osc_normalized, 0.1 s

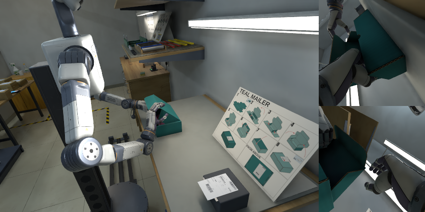R 410 -157 1093, 92 39 5, -25 48 84, 38, tips 15 20 124, 21 74 125, 4 74 125, -12 74 122, -28 76 109. L 433 69 1005, 100 2 -7, -2 100 -4, 0, tips 16 -29 123, 20 -43 123, 4 -43 124, -12 -47 122, -28 -49 110. Base. Camera 223 -959 1540, 18 87 -45, 96 -26 -11

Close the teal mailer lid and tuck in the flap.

[0.053, 0.032, 0.081, 0.118, 0.043, 0.112, 0.08, 0.000, -0.009, 0.000, 0.000, 0.007, 0.000, 0.000, 0.007, 0.000, 0.000, 0.007, -0.003, 0.000, 0.007, 0.000, 0.000, 0.000, 0.000, 0.000, 0.000, 0.000, 1.00, 0.000, 0.000, 0.000, 0.000, 0.000, 0.000, 0.000, 0.000, 0.000, 0.000, 0.000, 0.000, 0.000, 0.000, 0.000, 0.000, 0.000, 0.000]
